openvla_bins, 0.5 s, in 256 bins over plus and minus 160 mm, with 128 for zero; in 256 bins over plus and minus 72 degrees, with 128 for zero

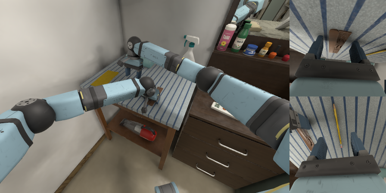R -69 -127 729, -9 82 56, -88 -33 34, 63. L 41 11 714, 20 37 91, -89 -33 33, 69. Camera 527, 0 -71 -70

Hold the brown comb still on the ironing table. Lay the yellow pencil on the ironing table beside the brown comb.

128 93 93 129 128 128 255 123 116 99 128 128 128 255
